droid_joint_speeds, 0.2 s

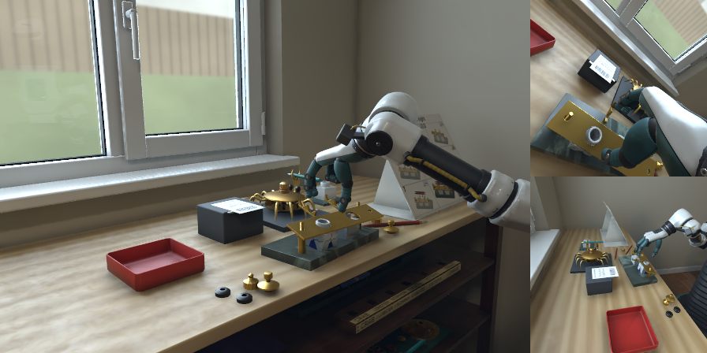R joints 18 7 105 -20 -77 28, 534 -339 119, 17 -15 -97, 84 -50 22, 67, tips 15 6 124, 24 87 125, 6 88 125, -10 40 66, -21 39 60. Torso joints 318. Base. Camera 384 495 317, 32 -93 -18, -95 -32 -2

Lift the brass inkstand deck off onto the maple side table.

[-0.42, 0.21, 0.19, 0.02, 0.25, 0.42, 0.31, 0.000, 0.000, 0.000, 0.000, 0.000, 0.000, 0.000, 0.000, 0.000, 0.000, 0.000, 0.000, 0.000, 0.000, 0.000, 0.000, 0.000, 0.000, 0.00]
